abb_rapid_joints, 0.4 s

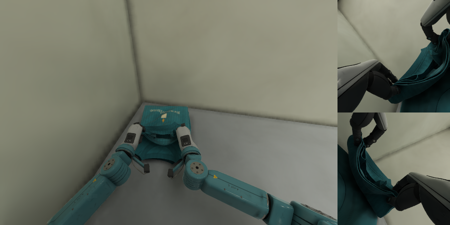R joints 43 21 -67 99 -45 -64 67, 594 -68 104, 77 -16 -62, 64 26 73, 1, tips 19 40 123, 21 58 126, 6 55 125. L joints 23 20 -36 103 -39 -36 62, 601 118 105, 75 -10 -65, -65 8 -76, 2, tips 13 -36 124, 21 -52 126, 1 -53 126. Torso joints 292. Base. Head 0 38. Camera 161 0 560, 79 0 -62, 0 -100 0
T_ROB_R: MoveAbsJ [42.6,21.1,-67.3,98.7,-44.8,-63.7,66.8], vmax, fine, tool0;
T_ROB_R: g_MoveTo 0.9;
T_ROB_R: Set_thumb [19.0,40.4,123.3];
T_ROB_R: Set_index [21.0,57.9,126.0];
T_ROB_R: Set_middle [5.7,54.6,125.3];
T_ROB_L: MoveAbsJ [23.2,20.2,-36.5,103.2,-38.9,-36.0,62.1], vmax, fine, tool0;
T_ROB_L: g_MoveTo 2.0;
T_ROB_L: Set_thumb [13.1,-35.8,124.3];
T_ROB_L: Set_index [21.0,-52.3,125.9];
T_ROB_L: Set_middle [0.7,-53.5,125.9];
Set_torso [291.9];
Set_base [0.0,0.0,0.0];
Set_head [0.0,38.0];

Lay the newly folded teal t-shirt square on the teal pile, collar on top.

T_ROB_R: MoveAbsJ [41.1,21.2,-67.5,100.3,-43.8,-64.9,65.7], vmax, fine, tool0;
T_ROB_R: g_MoveTo 0.0;
T_ROB_R: Set_thumb [19.3,70.8,107.2];
T_ROB_R: Set_index [19.3,32.2,113.5];
T_ROB_R: Set_middle [5.2,42.8,119.0];
T_ROB_L: MoveAbsJ [21.3,21.0,-36.9,105.3,-37.5,-38.0,61.1], vmax, fine, tool0;
T_ROB_L: g_MoveTo 0.0;
T_ROB_L: Set_thumb [19.6,-73.1,105.6];
T_ROB_L: Set_index [18.7,-28.1,113.5];
T_ROB_L: Set_middle [4.7,-40.4,118.9];
Set_base [-0.1,-0.1,0.0];
